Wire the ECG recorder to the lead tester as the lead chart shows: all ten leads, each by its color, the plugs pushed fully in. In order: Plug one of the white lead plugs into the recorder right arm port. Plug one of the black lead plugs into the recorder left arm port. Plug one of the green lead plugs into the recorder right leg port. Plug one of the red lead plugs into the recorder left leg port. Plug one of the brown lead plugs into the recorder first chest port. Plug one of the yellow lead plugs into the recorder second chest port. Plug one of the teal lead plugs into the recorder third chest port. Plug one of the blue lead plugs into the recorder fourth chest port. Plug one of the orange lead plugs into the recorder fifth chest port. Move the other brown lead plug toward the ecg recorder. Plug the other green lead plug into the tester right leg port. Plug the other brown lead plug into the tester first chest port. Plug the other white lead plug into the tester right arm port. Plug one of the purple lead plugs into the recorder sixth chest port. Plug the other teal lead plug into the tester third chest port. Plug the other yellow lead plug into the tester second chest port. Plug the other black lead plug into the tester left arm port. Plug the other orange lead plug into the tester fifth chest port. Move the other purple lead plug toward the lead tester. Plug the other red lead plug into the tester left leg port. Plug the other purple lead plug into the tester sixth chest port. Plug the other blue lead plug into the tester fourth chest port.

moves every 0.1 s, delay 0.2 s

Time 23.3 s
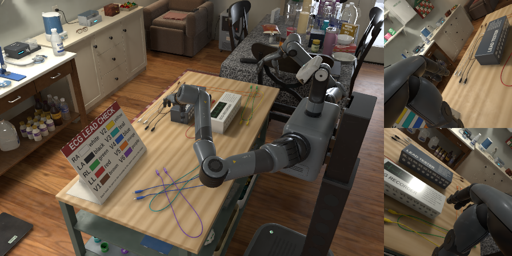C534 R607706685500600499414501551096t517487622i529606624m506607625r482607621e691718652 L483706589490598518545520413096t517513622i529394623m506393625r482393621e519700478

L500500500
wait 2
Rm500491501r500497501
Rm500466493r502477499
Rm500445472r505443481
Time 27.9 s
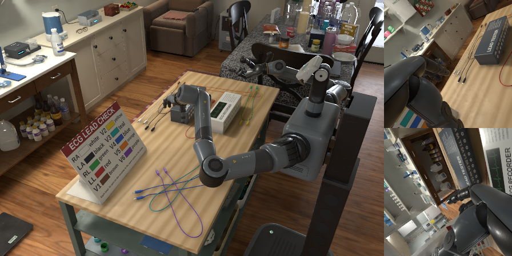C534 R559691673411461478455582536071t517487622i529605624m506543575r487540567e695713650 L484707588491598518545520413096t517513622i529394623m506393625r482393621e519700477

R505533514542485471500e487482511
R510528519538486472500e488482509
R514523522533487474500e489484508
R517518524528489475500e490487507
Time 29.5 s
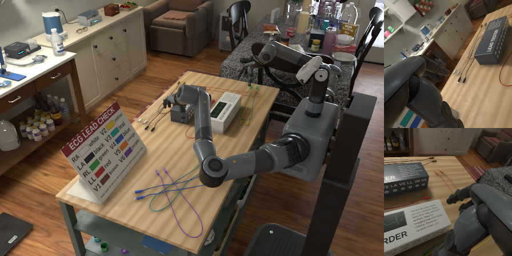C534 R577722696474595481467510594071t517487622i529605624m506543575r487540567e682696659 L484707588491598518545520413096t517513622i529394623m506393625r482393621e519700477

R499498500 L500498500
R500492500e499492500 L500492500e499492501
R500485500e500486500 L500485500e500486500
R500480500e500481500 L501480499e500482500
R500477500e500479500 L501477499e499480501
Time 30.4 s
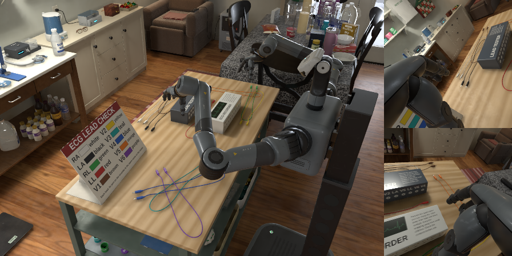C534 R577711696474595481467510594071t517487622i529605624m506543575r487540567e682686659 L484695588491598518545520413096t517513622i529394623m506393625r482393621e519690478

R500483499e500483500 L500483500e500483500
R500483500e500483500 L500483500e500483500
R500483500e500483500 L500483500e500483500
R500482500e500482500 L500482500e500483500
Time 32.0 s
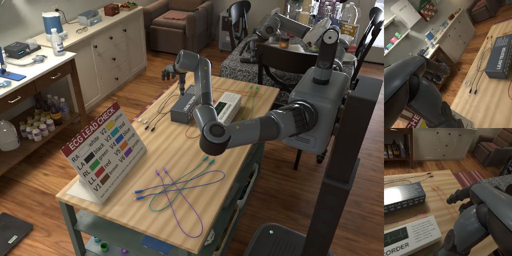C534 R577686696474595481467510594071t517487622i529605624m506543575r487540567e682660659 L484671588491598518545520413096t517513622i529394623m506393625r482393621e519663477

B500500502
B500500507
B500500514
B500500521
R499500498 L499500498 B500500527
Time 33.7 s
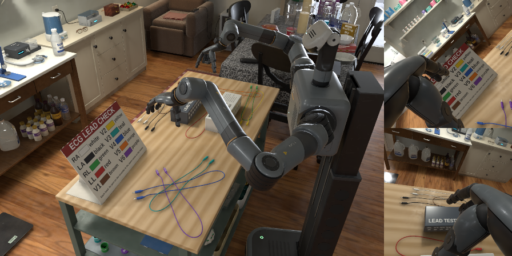C534 R520686661484595472432510573071t517487622i529605624m506543575r487540567e627660668 L476670525485598513576520438096t517513622i529394623m506393625r482393621e556663435

R501500500 B500500583
R501500500 L501499500 B500500585
L500499500500499500500 B500500585
B500500585
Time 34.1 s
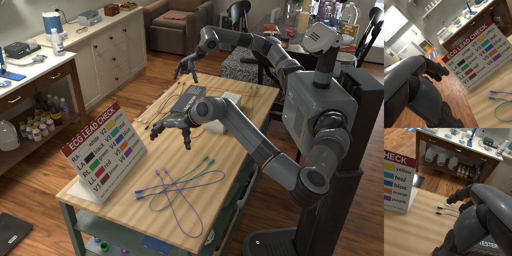C534 R491686625492595469415510552071t517487622i529605624m506543575r487540567e596659663 L486671483482598508590520460096t517513622i529394623m506393625r482393621e583663419

B500500586
B500500586
B500500585
B500500583
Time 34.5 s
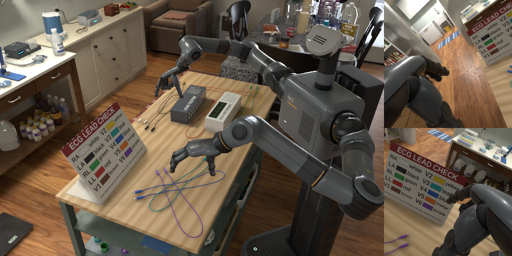C534 R474686586500595468405510529071t517487622i529605624m506543575r487540567e566659649 L505670447480598503597520485096t517513622i529394623m506393625r482393621e616663410

B500500582
B500500579
B500500576
B500500573
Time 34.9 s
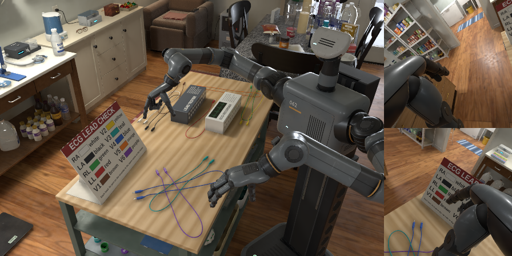C534 R467686544508595469401510504071t517487622i529605624m506543575r487540567e540659628 L532670417480598498597520510096t517513622i529394623m506393625r482393621e649663409

B500500570
B500500565
R500500501 L500500501 B500500560
B500500556
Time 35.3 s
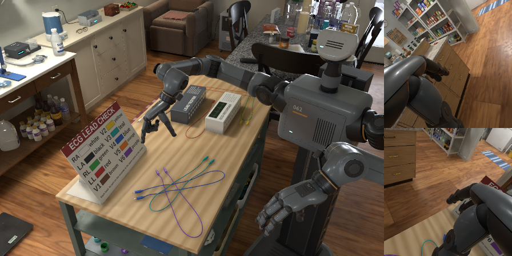C534 R470686507515595471402510482071t517487622i529605624m506543575r487540567e523659605 L562670397481598494593520532096t517513622i529394623m506393625r482393621e677663415

B500500551
B500500546
R500500501 B500500540
L499499501 B500500534
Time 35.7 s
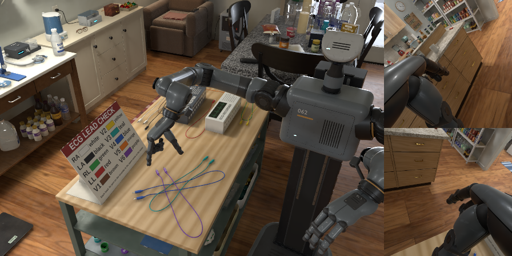C534 R478686479520595474407510465071t517487622i529605624m506543575r487540567e513659585 L587670387482598490586520547096t517513622i529394623m506393625r482393621e698663425

L499499501500501500500 B500500528
B500500522
R499499501 L499500500 B500500516
R499499502 B500500509
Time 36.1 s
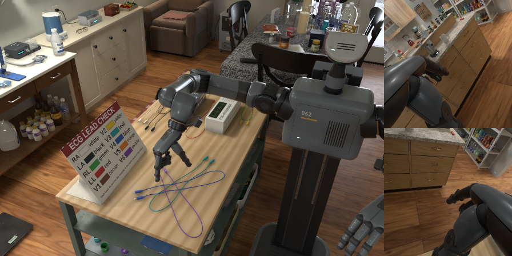C534 R486686463522595477411510456071t517487622i529605624m506543575r487540567e509660572 L604670383483598489581520556096t517513622i529394623m506393625r482393621e709663432

L499500501
hold
hold
hold
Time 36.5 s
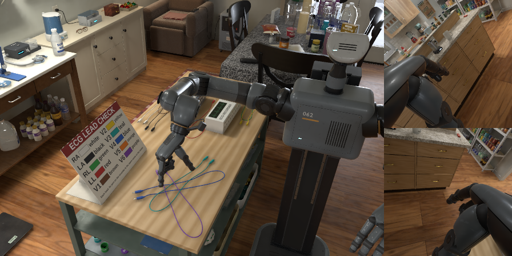C534 R488685458523595477413510453071t517487622i529605624m506543575r487540567e508660568 L609670382484598488579520558096t517513622i529394623m506393625r482393621e713663434

hold
R501499502i500499501
R501497514500501500500t500506502i499489502
R502497528500503500500t500511502i499483500
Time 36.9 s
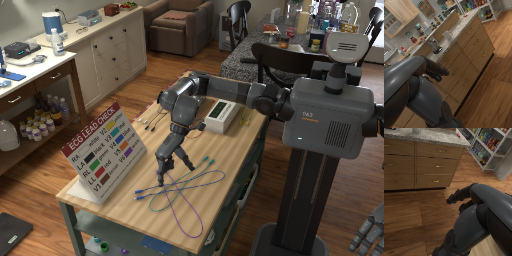C534 R488685458523595477412510453071t517487622i529605624m506543575r487540567e508660568 L608670382484598488579520558096t517513622i529394623m506393625r482393621e713663434

R504504544501507499500t500512501
R506512556501511499500t500511499i499490492
R506519562502515499500t500509494i500490486
R506522562503517499500t500512487i499490486
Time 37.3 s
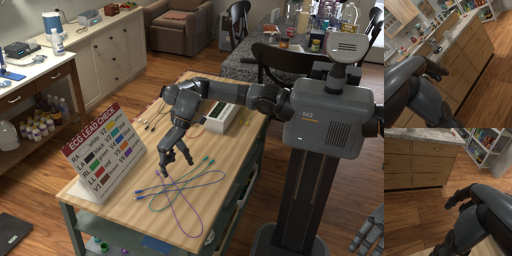C534 R489685469522594476410510457052t517497624i527589624m506543575r487540567e511671575 L608671382484598488579520558096t517513622i529394623m506393625r482393621e713663434

R507524562503518499500t500512486i499490492
R507525561503518499500t500511489i499490497
R507526561503519499500t500510495i499490500
R507526561502520498500t500510498i500495500
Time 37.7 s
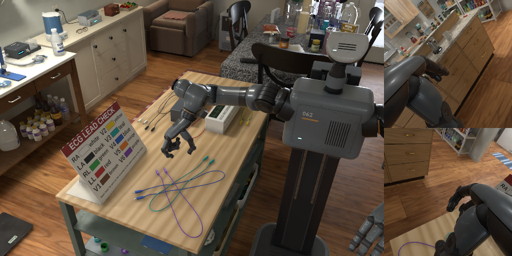C534 R491694496517595473403512480031t517512613i527576609m506543575r487540567e525687592 L608670382484598488579520558096t517513622i529394623m506393625r482393621e713663434

R507527560502521498500t500504500i500496500e558516526
R508527560502522498500e561513521
R508527559502522498500t500501500e562508516
R507528559502522498500t500502500e561504510
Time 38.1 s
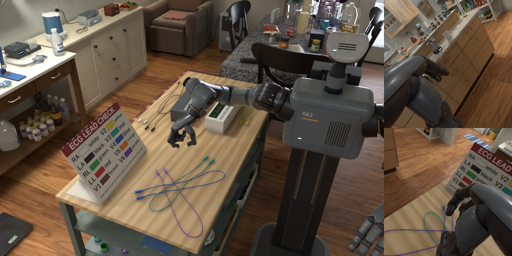C534 R493704519511595471401514506016t517523608i526567609m506543575r487540567e550696606 L608670382484598488579520558096t517513622i529394623m506393625r482393621e713663434

R507528560502523497500t500504500e560513500
R508528559502523497500t500501499i500498499e556516492
R507529558501523498500t500503499i500496499m500500498r500500498e551509490
R507529558501523498500t500501500i500501500m500501500r500500499e544503491
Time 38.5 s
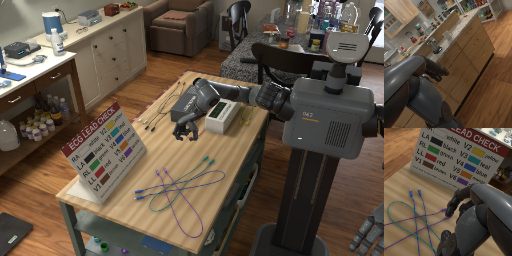C534 R496718548503595470411517542013t517525608i526565609m506543575r487540567e577701610 L608670382484598488579520558096t517513622i529394623m506393625r482393621e713663434

R508529558501522497500r500500501e537501490
R507529558501521498500m500500501r500500501e530501490
R507529558500521498500e524502490
R507530558500522498500e517503491
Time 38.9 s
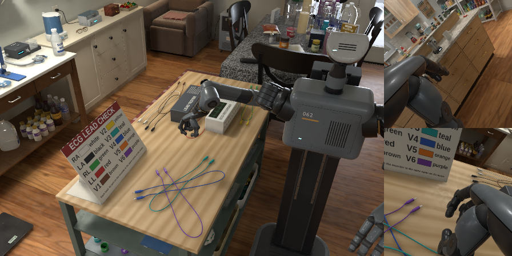C534 R498730573497595470431519570011t517527608i526565609m506544574r487540566e597703606 L608670382484598488579520558096t517513622i529394623m506393625r482393621e713663434

R507530557500521498500e511502492
R506531555500519498500e507498498
R506532556500519499500e502499499
R506532555500518499500e498504498
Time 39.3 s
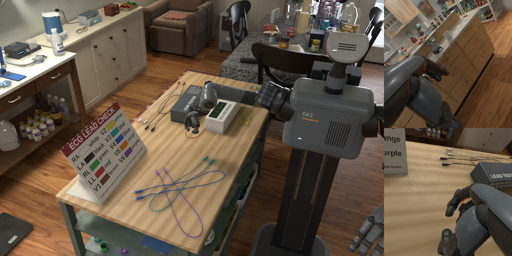C534 R500743598490595472457522588011t517527608i526566609m506544575r487540567e605704602 L608670382484598488579520558096t517513622i529394623m506393625r482393621e713663434

R506533552500516499500e494508497
R505534548500514499500e491508498
R504533539500512500500e490508498
R502529527500509500500e491508498
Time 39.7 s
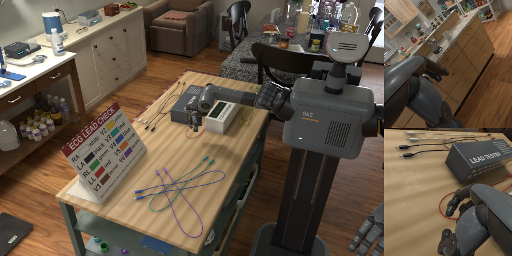C534 R503758622486595474482523596011t517527608i526566609m506544575r487540567e604706601 L608670382484598488579520558096t517513622i529394623m506393625r482393621e713663434

R501517513
R499505503501501500500
hold
R500499499
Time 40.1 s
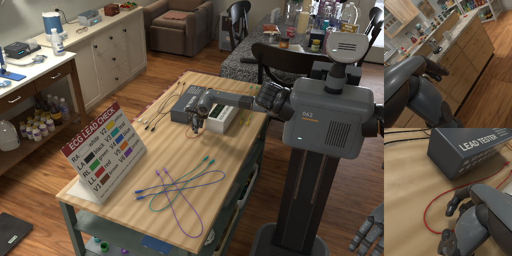C534 R504770635483595475495525597011t517527608i526566609m506544575r487540567e601708600 L608670382484598488579520558096t517513622i529394623m506393625r482393621e713663434

hold
hold
R499501500
R499504500
R499505500
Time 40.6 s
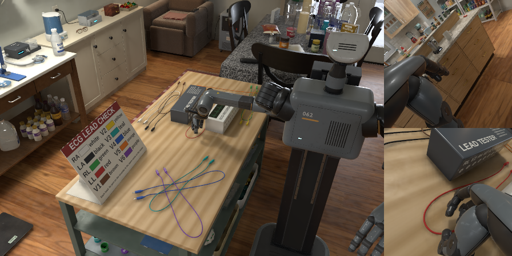C534 R504770635483596476495524597011t517527608i526566609m506544575r487540567e601708600 L608670382484598488579520558096t517513622i529394623m506393625r482393621e713663434

R499505500
R499506501
R499506501
R499505500
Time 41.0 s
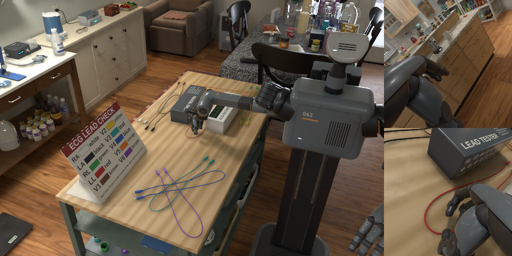C534 R503771635483596476495524597011t517527608i526566609m506544575r487540567e600709600 L608670382484598488579520558096t517513622i529394623m506393625r482393621e713663434

R500505499
R500506500
R500506500
R500506500
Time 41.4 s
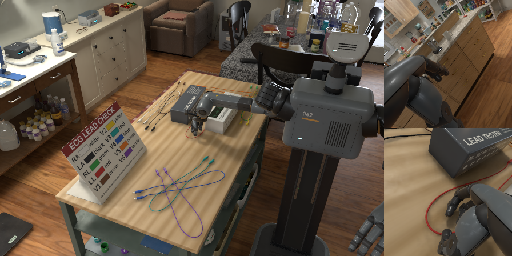C534 R503774635483596476495524597011t517527608i526566609m506544575r487540567e599710600 L608670382484598488579520558096t517513622i529394623m506393625r482393621e713663434

R500506500
R501506500
R500505500
R500500500
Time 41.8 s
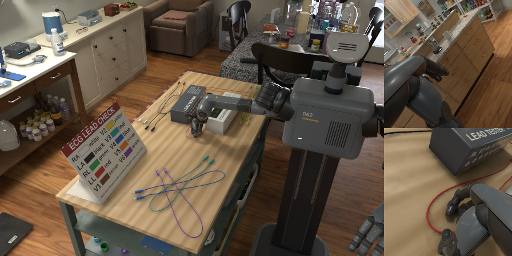C534 R503777635483596476495524597011t517527608i526566609m506544575r487540567e599710600 L608670382484598488579520558096t517513622i529394623m506393625r482393621e713663434

hold
Ri500500501
hold
hold
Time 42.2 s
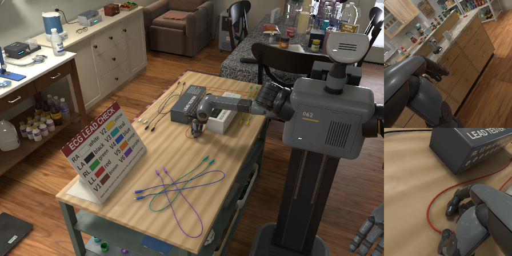C534 R503777635483596476495523597011t517527608i526566609m506544575r487540567e599710600 L608670382484598488579520558096t517513622i529394623m506393625r482393621e713663434

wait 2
R498501498
R495500494499499500500
R491500490
R487499487500500500500i500501500
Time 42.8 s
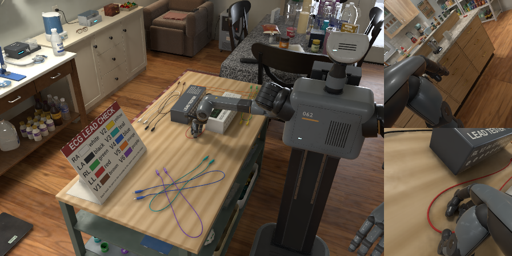C534 R502777635483596476495524597011t517527608i526565609m506544575r487540567e599710600 L608670382484598488579520558096t517513622i529394623m506393625r482393621e713663434

R485498485
R485498485
R485499485
R483499483i500499500
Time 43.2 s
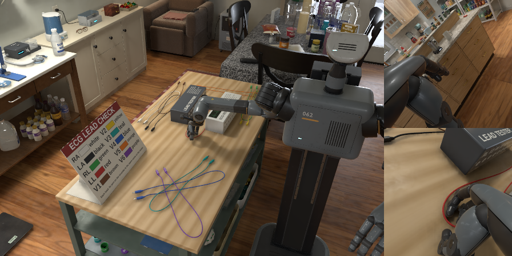C534 R498777630483595475495524597012t517527608i526566609m506544575r487540567e595711600 L608670382484598488579520558096t517513622i529394623m506393625r482393621e713663434

R482497482
R482496482
R481497481
R479499479
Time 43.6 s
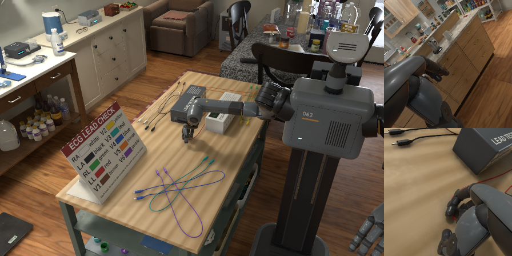C534 R490776621483595476495524597011t517527608i526565609m506544575r487540567e590713600 L608670382484598488579520558096t517513622i529394623m506393625r482393621e713663434

R478501478
R477501477
R475501477
R474499476
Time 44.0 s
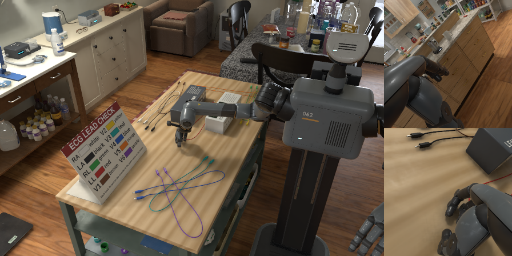C534 R481775612483595475494524597011t517527608i526565609m506544575r487540567e582714600 L608670382484598488579520558096t517513622i529394623m506393625r482393621e713663434

R475498476
R476499478
R475501476
R474501475
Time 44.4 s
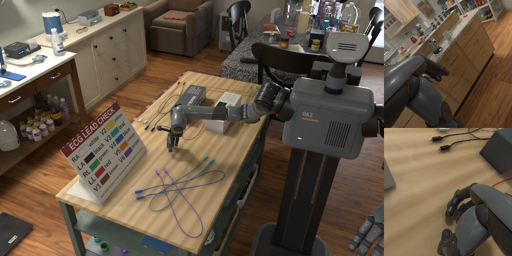C534 R470775602483595476495524597011t517527608i526565609m506544575r487540567e571716598 L608670382484598488579520558096t517513622i529394623m506393625r482393621e713663434

R475501473
R477500471
R480499470
R482499468
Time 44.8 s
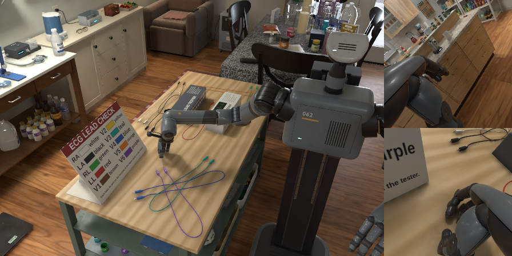C534 R459775590483595475495524597011t517527608i526565609m506544575r487540567e559717594 L608670382484598488579520558096t517513622i529394623m506393625r482393621e713663434

R483501467
R483498468
R484495470
R485495471
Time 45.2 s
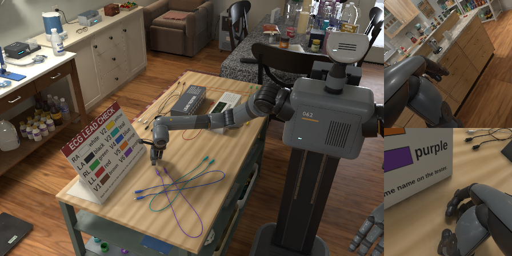C534 R451775576483596476495524597011t517527608i526565609m506544575r487540567e549717588 L608670382484598488579520558096t517513622i529394623m506393625r482393621e713663434

R485498470
R484500468
R484501468
R486499470
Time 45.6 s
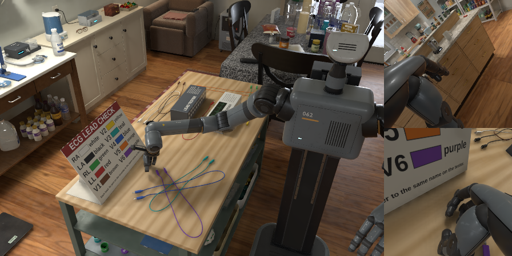C534 R444774563483596476495524597011t517527608i526565609m506544575r487540567e540717582 L608670382484598488579520558096t517513622i529394623m506393625r482393621e713663434

R487498471
R487499471
R488501472
R489501474
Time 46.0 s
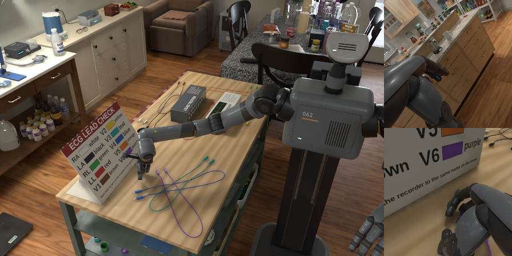C534 R439774552483596476495524597011t517527608i526565609m506544575r487540567e531714574 L608670382484598488579520558096t517513622i529394623m506393625r482393621e713663434

R489501475
R489501475
R490500477
R491501479
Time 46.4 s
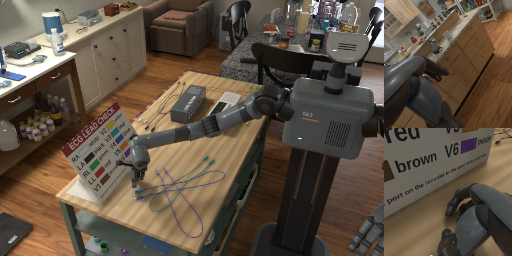C534 R433774538483596476495524597011t517527608i526565609m506544575r487540567e524712566 L608670382484598488579520558096t517513622i529394623m506393625r482393621e713663434

R492501480
R492501480
R492500482
R493500484
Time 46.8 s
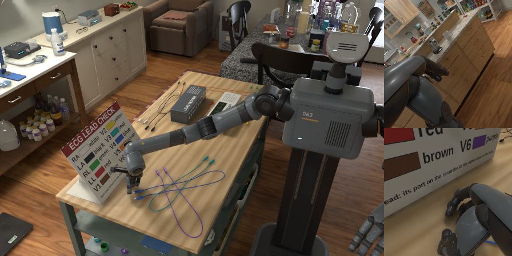C534 R429775529483596476495524597011t517527608i526565609m506544575r487540567e519708557 L608670382484598488579520558096t517513622i529394623m506393625r482393621e713663434

R495501489
R498500495
hold
hold
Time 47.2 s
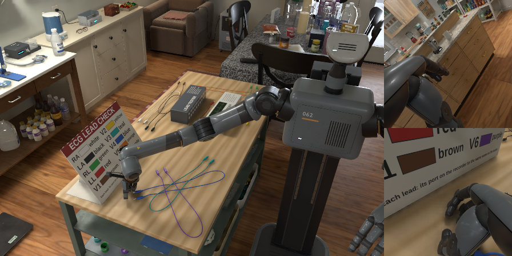C534 R426775523483596476495524597011t517527608i526565609m506544575r487540567e515705550 L608670382484598488579520558096t517513622i529394623m506393625r482393621e713663434

R500499500500499500500 Lm500501500r500501500
R500496500 Lt500496501i500504501m500505500r500505500
R501493502e499496509
R506491510e501496520 Li500504501m500505500r500505500
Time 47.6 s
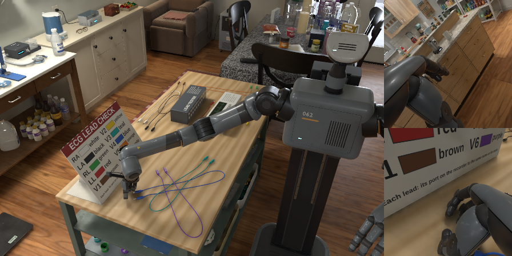C534 R426775523483596476494524597011t517527608i526565609m506544575r487540567e515705550 L608670382484598488579520558096t517513622i529394624m506394625r482394621e713663434

R512490520e505495533 Lt500493501i499506500m500505500r500505500
R520488533499500501500e507488551 Lt500492501m500505500r500505500
R527487543e511477563 Li500505500m500505500r500505500
R533489549e517476562 Lt500496500i500505500m500505500r500505500
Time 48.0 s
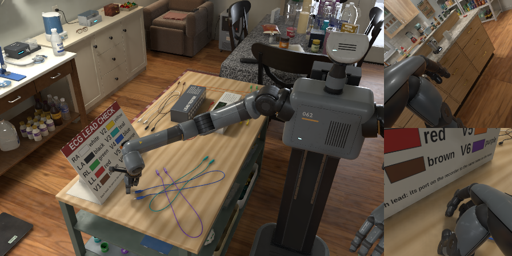C534 R430771529483595476494524597011t517527608i526565609m506544575r487540567e515703558 L608670382484598488579520558088t517505624i528402625m506401624r483401621e713663434

R534491551e524481556 Lt500497500i499505500m500505500r500505500
R534493552e530484551 Lt500497500i500505500m500505500r500505500
R534494553e533485546 Lt500496500i500505500m500505500r500505500
R533494552e536486541 Li500505500m500505500r500505500
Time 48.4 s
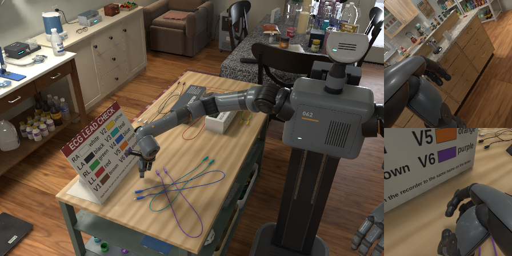C534 R444767550482595475494524597011t517527608i526565609m506544575r487540567e523694585 L608670382484598488579520558076t517499624i528408625m506407624r483407621e712663434

R534495552e541490537 Lt499497500i500505500m500505500r500505500
R534496552e543492532 Lt499497500i500505500m500505500r500505500
R534496553e545491528 Lt500497500i500505500m500505500r500505500
R534497552e551503521 Lt500497500i500505500m500505500r500505500
